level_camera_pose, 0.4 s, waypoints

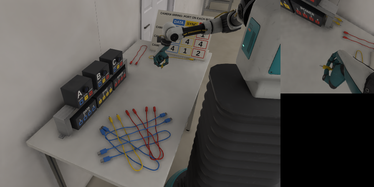R 143 649 1093, 32 88 -35, -75 47 47, 2, tips 18 34 106, 19 57 108, 6 45 63, -10 43 56, -22 42 51. Base. Camera 722, 0 62 79, 100 -1 0
R536662523532588465425547547002t500500500i500500500m500500500r500500500l500500500 B500500500

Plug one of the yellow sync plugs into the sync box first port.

R535662521524592468444540572000t501505497i500495497l501499501
